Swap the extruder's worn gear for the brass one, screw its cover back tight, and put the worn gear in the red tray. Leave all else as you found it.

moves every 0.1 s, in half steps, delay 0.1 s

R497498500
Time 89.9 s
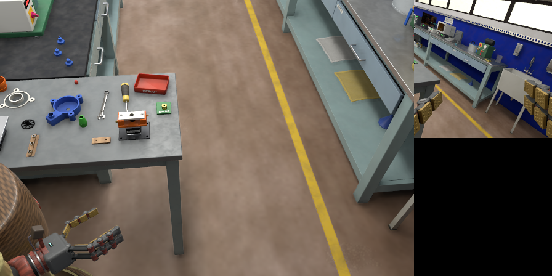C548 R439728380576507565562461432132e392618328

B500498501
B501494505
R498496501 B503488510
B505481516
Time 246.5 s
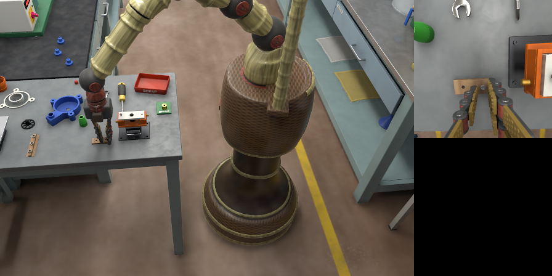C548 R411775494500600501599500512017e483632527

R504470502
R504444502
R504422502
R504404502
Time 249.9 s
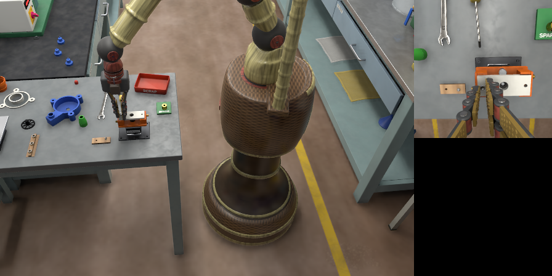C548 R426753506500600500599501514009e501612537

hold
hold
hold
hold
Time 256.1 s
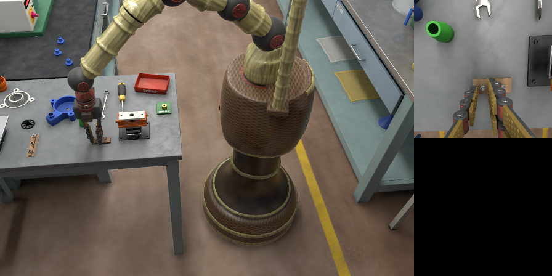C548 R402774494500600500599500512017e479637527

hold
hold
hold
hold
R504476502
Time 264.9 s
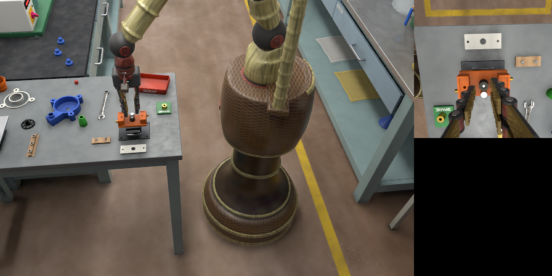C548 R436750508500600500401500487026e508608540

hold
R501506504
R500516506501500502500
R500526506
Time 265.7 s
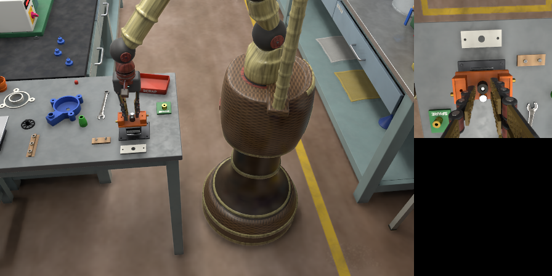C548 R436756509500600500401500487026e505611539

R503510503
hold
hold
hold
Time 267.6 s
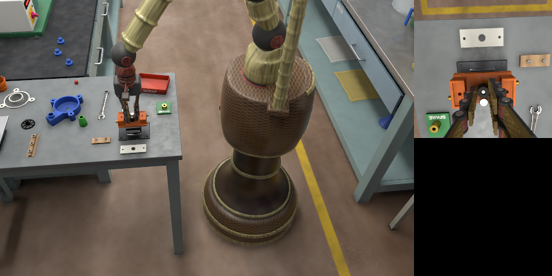C548 R436759509500600500401500487018e504612538

R503466500
R503458500
R504450505
R507450523
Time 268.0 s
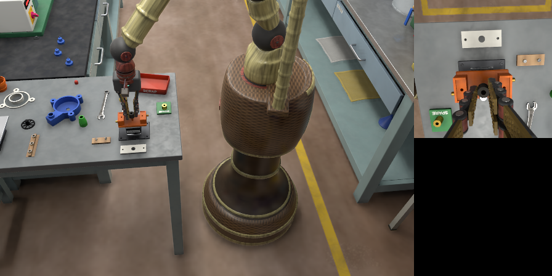C548 R436753509499600500401499487018e506610539

R512460548
R516480578
R521494603
R521500615
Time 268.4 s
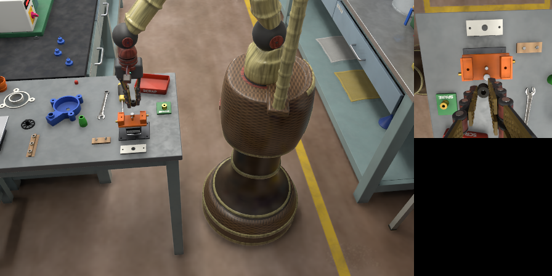C548 R438747520500600500401500487018e512605545

R523498617503500500500
R524498616
R526498614
R523504614
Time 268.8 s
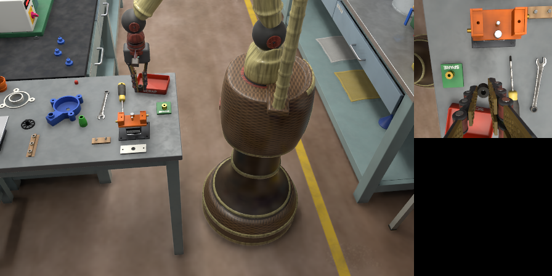C548 R442747543499600500401499487018e515602554

R523512614
R519528607
R520542598
R516554581
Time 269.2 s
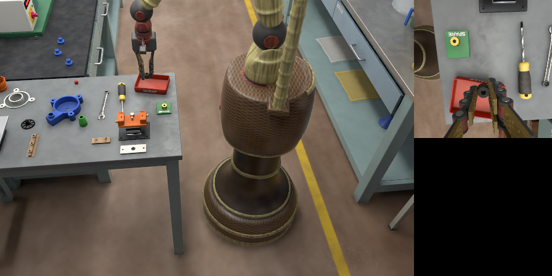C548 R445751564500600499401499487018e517602563

R513554565
R510548549
R508536535503498500500
R505518519
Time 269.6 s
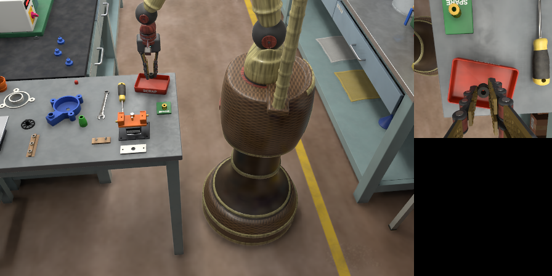C548 R447762576500600499401500487018e511606569

R504504507
hold
hold
hold
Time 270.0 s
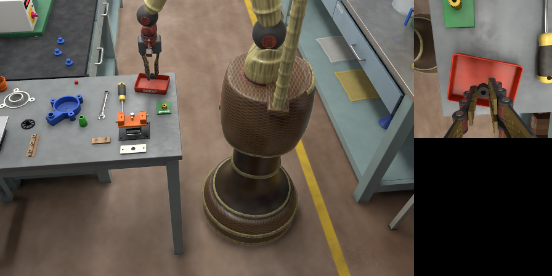C548 R448763578500600501401500486018e509607570

R501508502
R501520502
R501536502
R501540502
R503538500
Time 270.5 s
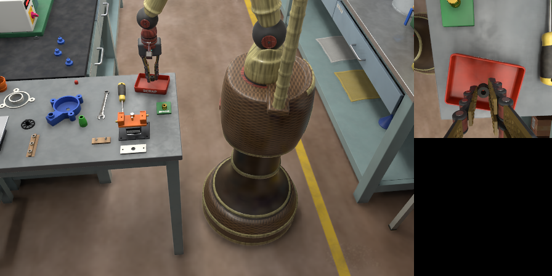C548 R448768578500600500401500486018e506609571

R501528502
R501516502
R501508502501500502513
hold
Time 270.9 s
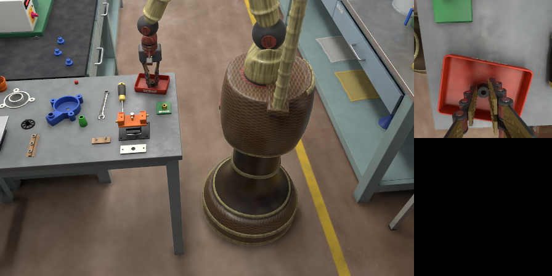C548 R448774578500600500401500486018e501613571

hold
hold
hold
hold
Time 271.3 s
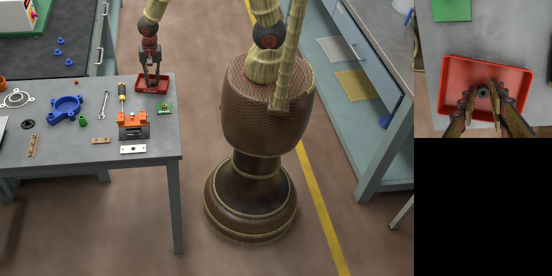C548 R447775578500600501401500486027e501613571

hold
hold
R504476502
R504452499498500501504
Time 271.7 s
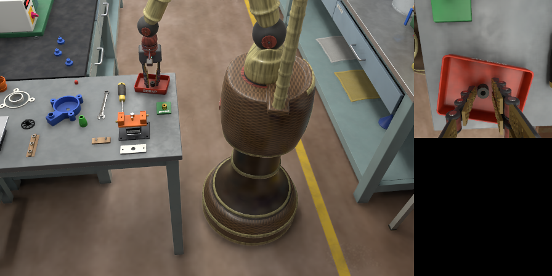C548 R447775578500600501401500486031e501613571

R508424488
R518416472
R528438440
R537472411499500498500
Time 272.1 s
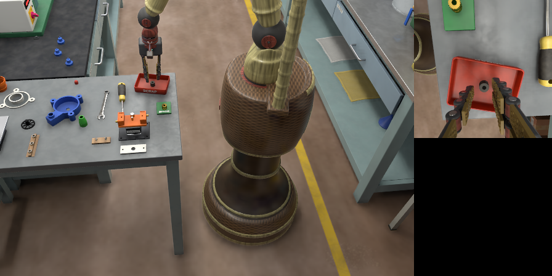C548 R449763575499600500401499486035e511606569

R543496393
R545498392
R544498394499502498500
R544500403
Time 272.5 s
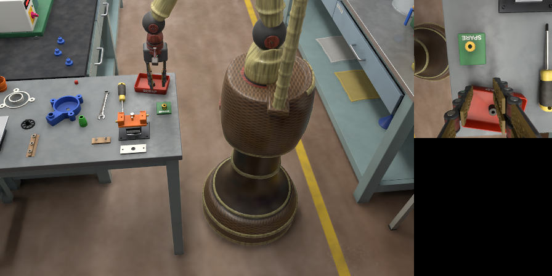C548 R456759556499600501401499486036e518603560

R532512429496500498500
R519522460
R507518486
hold
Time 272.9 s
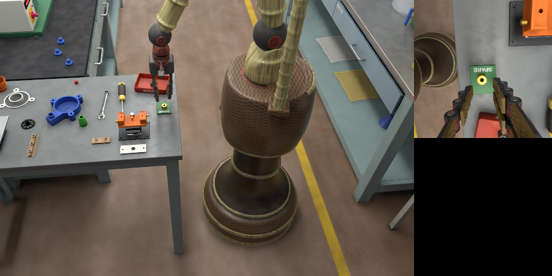C548 R463761542500600501401500487036e519603554

R503498500
hold
hold
hold
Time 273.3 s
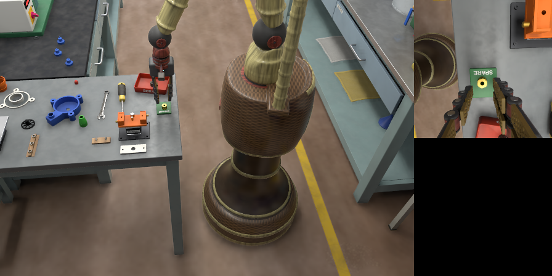C548 R463762541500600500401500487036e518603553

R501508502
R503518500
R503530500
R503534500
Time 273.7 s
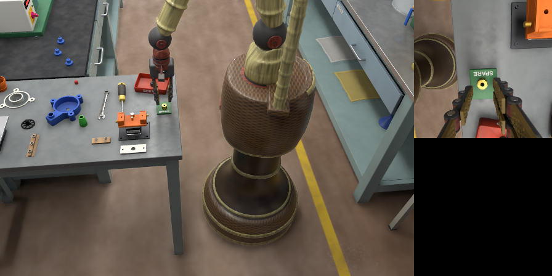C548 R463764541500600500401500487036e517604553

R503532500
R501524502e469516495
R501518502e475512495
R503514503e481508496
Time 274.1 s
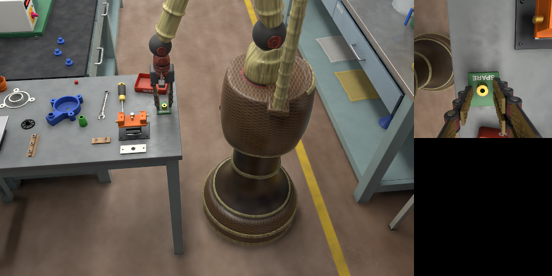C548 R463771541500600500401500487036e511608552

Re490506498
hold
R503498500
R503498500498500501464
hold
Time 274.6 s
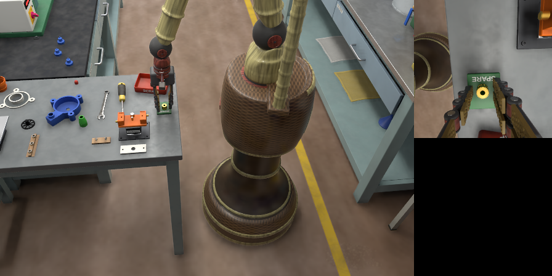C548 R463773541500600500401500487036e509609551

hold
R501498502
hold
hold
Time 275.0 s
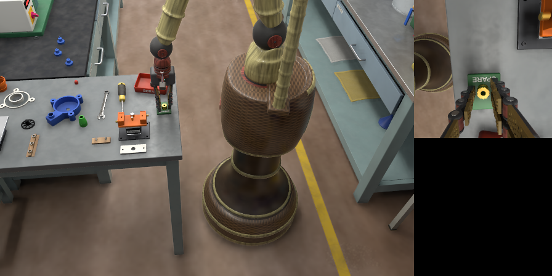C548 R463773541500600499401500487023e509609551

hold
hold
hold
hold
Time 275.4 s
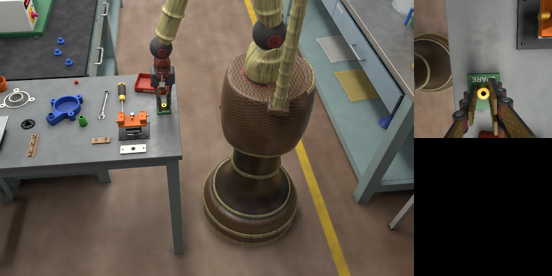C548 R463773541500600499401500487018e509609551

hold
hold
R501474502
R503448500
R503416500
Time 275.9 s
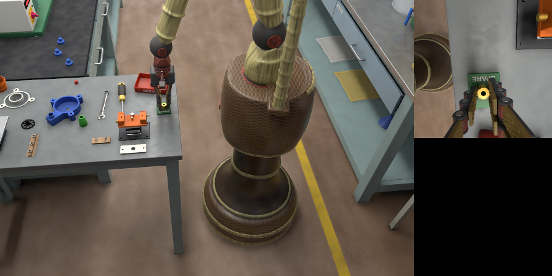C548 R463771541500600499401500487018e510608552

R500404497
R482402479
R464414457
R443444436502500499500
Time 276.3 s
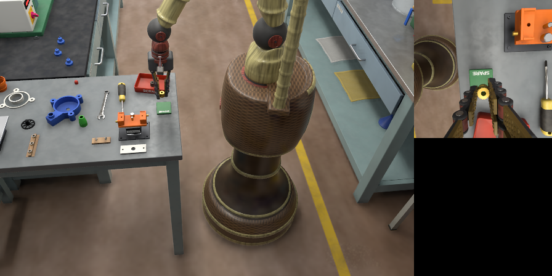C548 R461753538499600499401499487018e523600554

R431474422
R426494416
R426498416
R429500419
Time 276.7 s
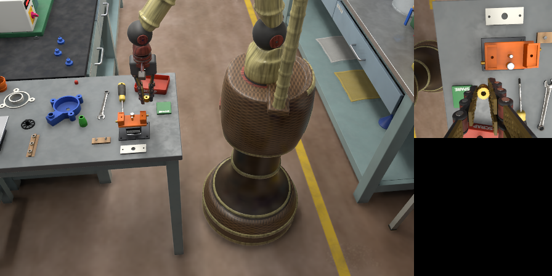C548 R447748522500600501401501487018e518602548

R435504426
R459512451
R482518479
R499512498
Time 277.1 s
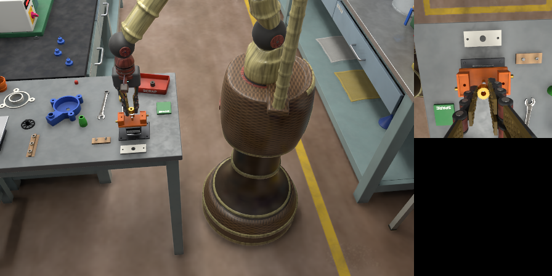C548 R436751509500600501401500487018e508608540

hold
hold
hold
hold
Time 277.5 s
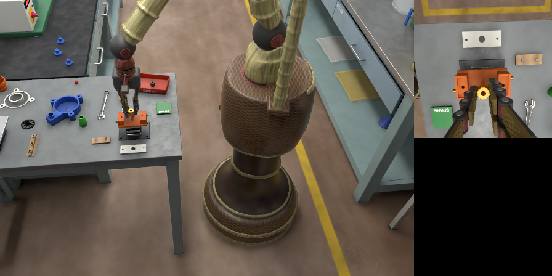C548 R436752509499600500401499487018e508609540

hold
R503502500
R503506500
R504508499499500498500
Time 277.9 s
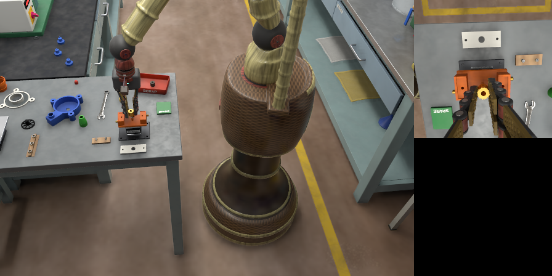C548 R436753509500600500401500487018e507609539

R503508500
hold
hold
hold
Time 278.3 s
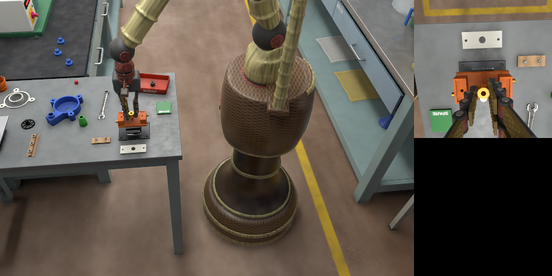C548 R436755509500600500401500487018e506610539

hold
hold
R501500502
R503506503
R504510502
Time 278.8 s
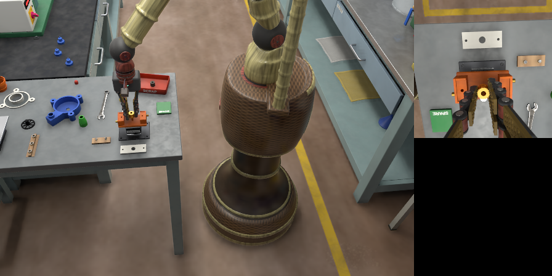C548 R436755509500600500401500487018e506610539

R504508502
R503504500
hold
hold
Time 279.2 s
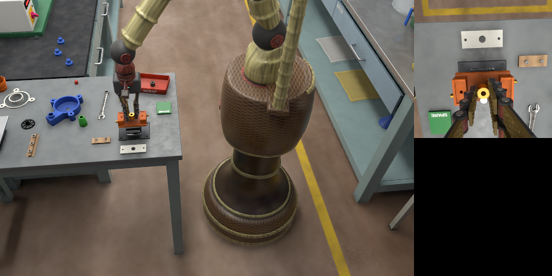C548 R436757509500600500401500487018e505611539

hold
R503500500
R503504500
R503508500
R503510500
R503510500
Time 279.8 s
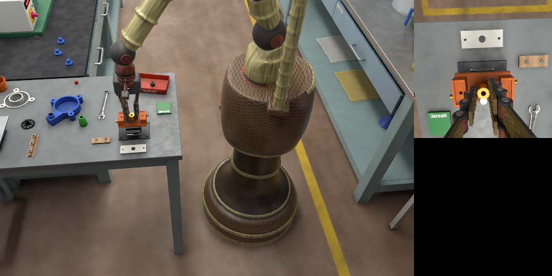C548 R436758509500600500401500487018e504612538

R503512500
R503510500
R503508500498500501500
R503504500
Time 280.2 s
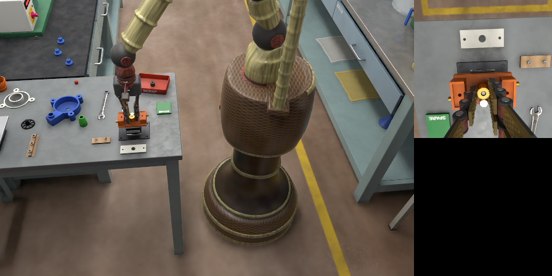C548 R436760509500600500401500487018e503613538

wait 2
R503502500
R503500500500500500510
R503500500500500500509
hold
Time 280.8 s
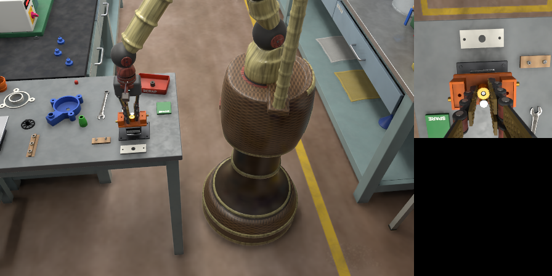C548 R436760509500600500401500487018e503613538

hold
hold
hold
hold
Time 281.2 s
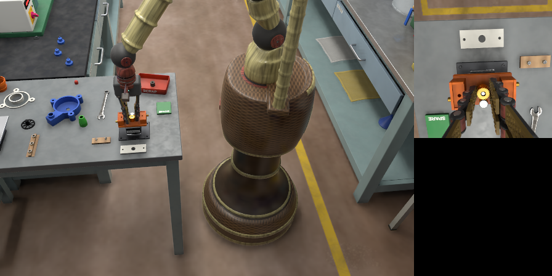C548 R436760509500600500401500487026e503613538

hold
R504478502
R504458499498496501529
R504440489498474501500
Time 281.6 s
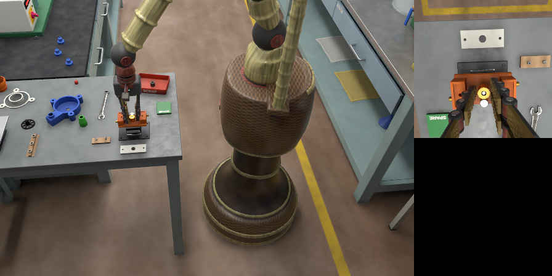C548 R436758509500600500401500487027e504612538

R506444476500446500500
R505464462501418502500
R506492451503400500500
R507510447503392500500
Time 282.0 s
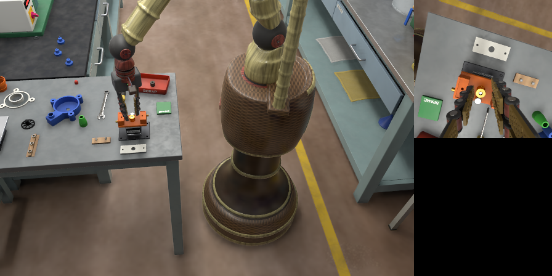C548 R437750503499600500415499448034e509608538

R506516445503390500500
R507530447501390502500
R507546447501396502500
R508558459500418500500
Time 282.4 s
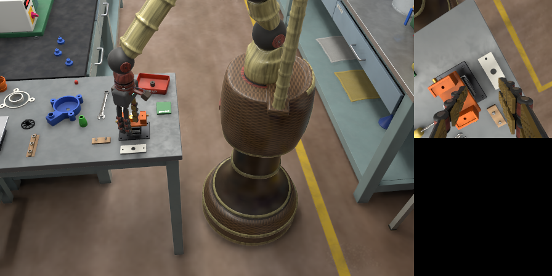C548 R438755492500600500474500403056e507612532

R505558469500444500500
R503548482498468501500
R504536489498480501500
R502518496
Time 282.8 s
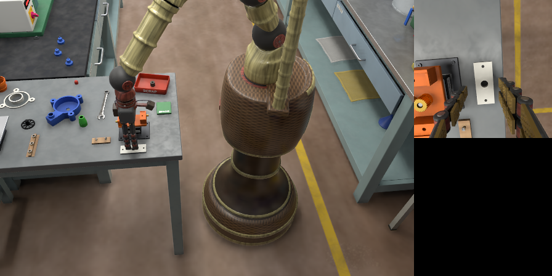C548 R438766486500600501510500401056e502619525

hold
hold
hold
R501506502
R501516502
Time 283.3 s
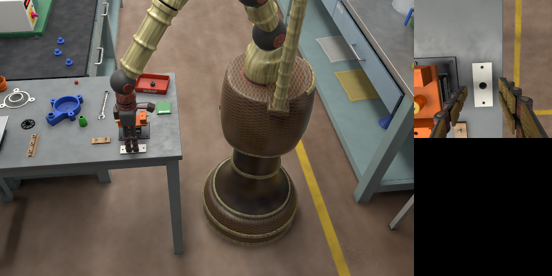C548 R438768485500600500513500401056e500620524

R501526502
R498528501498498501500
R501524502
R501514502
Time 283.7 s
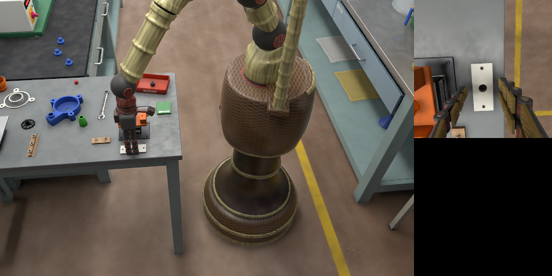C548 R438773485500600500513500401056e498623523

R503504500
hold
hold
R503496503500500500478
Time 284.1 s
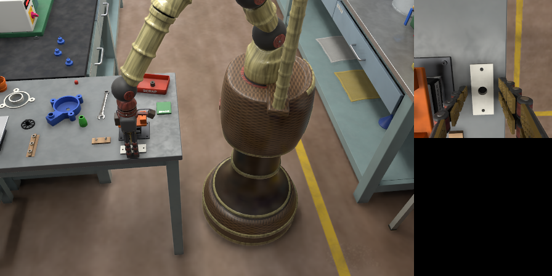C548 R438776485500600499514500401056e497625522

hold
hold
hold
hold
hold
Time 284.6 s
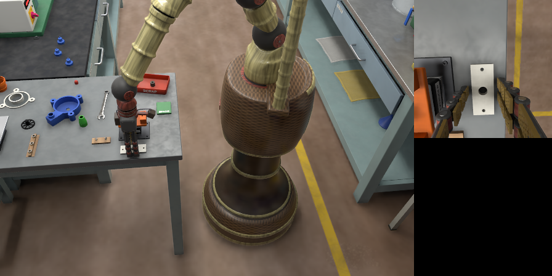C548 R438776485500600500514500401048e497625522

hold
hold
R501496502500500500494
hold
hold
